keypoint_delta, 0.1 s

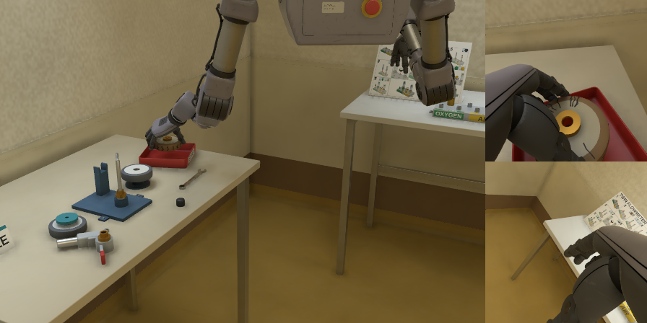R 548 412 1923, 0 100 0, -5 0 100, 96, tips 15 -12 123, 26 105 124, 5 106 125, -16 106 122, -40 102 103. L -269 665 1870, 6 88 46, 99 0 -12, 95, tips 15 10 124, 25 -100 126, 5 -100 125, -15 -95 122, -38 -92 108. Base. Camera 737, 0 37 93, 100 0 0

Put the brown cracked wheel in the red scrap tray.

R500500500 L501500501483501500513500496t501472504i500516502m500512500r499503500l500500500 B500500500
